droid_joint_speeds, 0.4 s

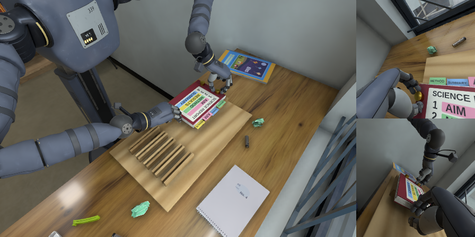R joints 64 52 -99 115 -146 5 -151, 444 -29 46, 20 46 -87, 34 80 50, 8, tips 15 35 124, 21 58 125, 4 58 125, -12 59 122, -28 61 109. L joints 91 40 -110 111 46 -78 105, 549 176 71, 0 -1 -100, -92 -40 0, 22, tips 13 -28 124, 23 -63 124, 6 -65 124, -10 -43 57, -22 -42 52. Torso joints 708. Camera 714 -415 630, -33 53 -78, 87 50 -3

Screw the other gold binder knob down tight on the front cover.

[-0.02, 0.00, 0.01, -0.01, -0.01, 0.00, 0.00, 0.92, 0.000, 0.000, 0.000, 0.000, 0.000, 0.000, 0.000, 0.000, 0.000, 0.000, 0.000, 0.000, 0.000, 0.000, 0.000, -0.18, -0.54, 0.26, -0.72, 0.71, -1.01, 1.44, 0.83, 0.006, -0.006, 0.003, 0.000, 0.006, 0.003, 0.003, 0.006, 0.003, 0.000, 0.006, 0.023, 0.000, 0.004, 0.022, 0.005]
